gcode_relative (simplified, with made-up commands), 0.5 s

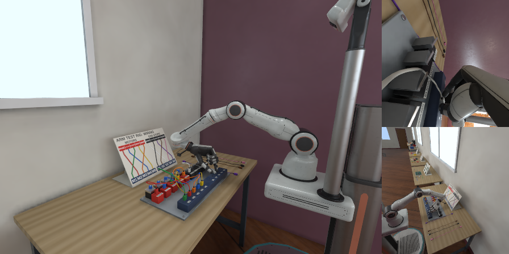R 507 63 64, -70 26 -67, -43 -89 11, 7, tips 16 47 176, 22 88 178, 9 62 106, -14 57 94, -30 55 84. Base. Camera 69 1027 533, 52 -83 -19, -85 -53 2

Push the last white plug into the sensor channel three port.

G91 G1 X-0.1 Y-0.1 Z-1.5 A0.0 B0.0 C0.0 S0.0
M100 (thumb) -2.7 10.1 0.0
M100 (index) 2.2 -11.1 -0.1
